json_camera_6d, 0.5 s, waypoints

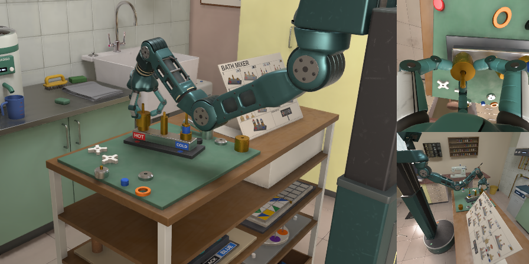R -182 -52 1441, -4 93 36, 60 31 -74, 44, tips 0 -30 137, 27 15 137, -26 15 137. Base. Camera 568, 4 -94 -35
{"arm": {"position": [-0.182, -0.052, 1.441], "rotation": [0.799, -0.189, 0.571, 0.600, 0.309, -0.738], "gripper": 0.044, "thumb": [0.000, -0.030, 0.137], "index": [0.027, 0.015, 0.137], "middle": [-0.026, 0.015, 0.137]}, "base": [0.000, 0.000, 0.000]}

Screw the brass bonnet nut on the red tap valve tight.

{"arm": {"position": [-0.183, -0.052, 1.440], "rotation": [0.999, 0.044, -0.019, -0.034, 0.356, -0.934], "gripper": 0.026, "thumb": [0.000, -0.021, 0.134], "index": [0.013, 0.007, 0.129], "middle": [-0.013, 0.007, 0.129]}, "base": [0.000, 0.000, 0.000]}
